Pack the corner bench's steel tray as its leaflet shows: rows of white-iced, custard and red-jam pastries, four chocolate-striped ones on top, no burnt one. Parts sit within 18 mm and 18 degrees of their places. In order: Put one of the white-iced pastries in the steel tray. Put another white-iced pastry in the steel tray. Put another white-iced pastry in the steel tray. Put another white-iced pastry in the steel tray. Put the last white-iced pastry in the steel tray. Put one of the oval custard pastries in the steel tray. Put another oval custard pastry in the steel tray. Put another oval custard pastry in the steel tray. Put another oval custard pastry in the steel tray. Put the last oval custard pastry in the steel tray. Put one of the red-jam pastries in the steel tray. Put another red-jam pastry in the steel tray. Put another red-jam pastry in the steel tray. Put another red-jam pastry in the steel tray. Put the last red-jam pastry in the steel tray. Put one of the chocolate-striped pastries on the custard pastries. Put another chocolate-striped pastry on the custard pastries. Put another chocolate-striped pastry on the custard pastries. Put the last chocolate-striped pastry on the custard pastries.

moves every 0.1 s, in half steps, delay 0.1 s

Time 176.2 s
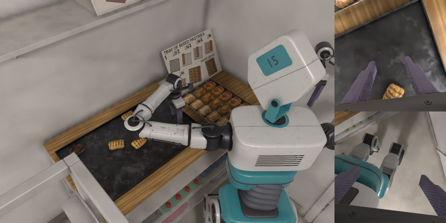C545 R645724473487598485598516516128e721676455 L510777502509599505545500411060e466719434

L399502463500506497500
L397502462500506500500e502502433
L397502462500508500500e504506444
L399502463501508498500
L399504463501506498500
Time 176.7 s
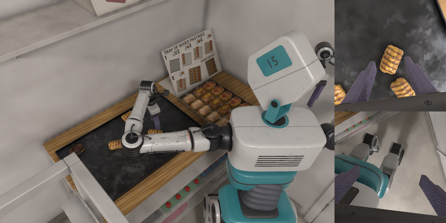C545 R645724473487598485598515516128e721677455 L482778491512599505538500408060e466719414

L397506462500506500500
L399506463500508500500
L399508463500508500500e500504490
L399512463500506500500e500504500
L401516464500506500500e498502506
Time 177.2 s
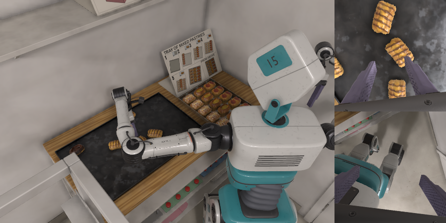C545 R645724473487598485598515516128e721676455 L454779481515599505532500405060e468719407

L409520466500508500500
L430528475500506500500
L451532484500504500500
L475522493
hold
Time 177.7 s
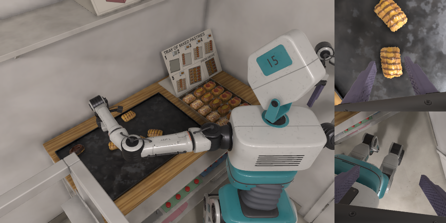C545 R645724473487598485598515516128e721676455 L433785473518598504527500404060e467719410

hold
hold
L503524502
L506548502502498501500
L507548501
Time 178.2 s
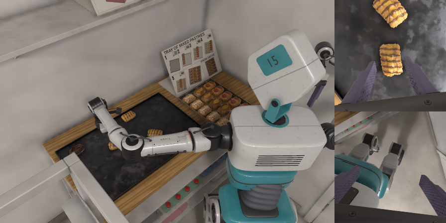C545 R645724473487598485598515516128e721676455 L432788473517598504527500404060e467719410

L503534500
L500518500
hold
hold
hold
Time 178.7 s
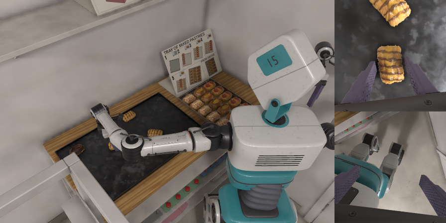C545 R645724473487598485598515516128e721676455 L433796473516599505527501404060e467719410

L500500500500500500485
hold
hold
hold
hold
hold
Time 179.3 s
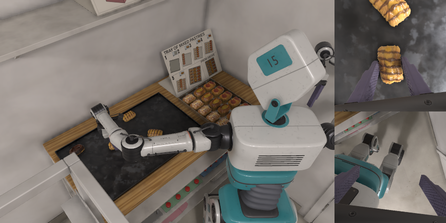C545 R645724473487598485598515516128e721676455 L433796473516599505527500404048e467719410

hold
hold
L500480500
L502458501
L508436506497498500500
L519422515498496499500e499504502
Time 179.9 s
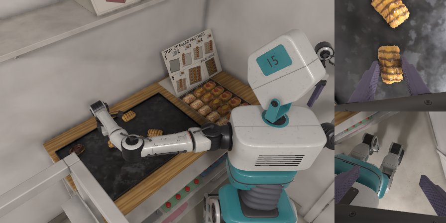C545 R645724473487598485598515516128e721676455 L433790473516599505528500404046e467719409

L541428532500494500500e499506504
L561442549500492500500
L578460560498492499500
L583472563498492499500
L584482567500492500500
